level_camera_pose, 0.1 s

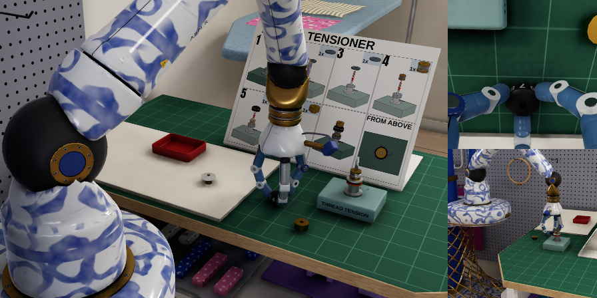R 119 528 940, 0 100 0, -85 0 -53, 29, tips 0 -23 146, 21 11 147, -19 11 147. Base. Camera 551, 1 42 91, 100 -2 0
R530632485500600500415500447029t500500500i500500500m500500500 B500500500

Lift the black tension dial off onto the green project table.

R530634485500600500415500447015t500504499i494498498m507497497
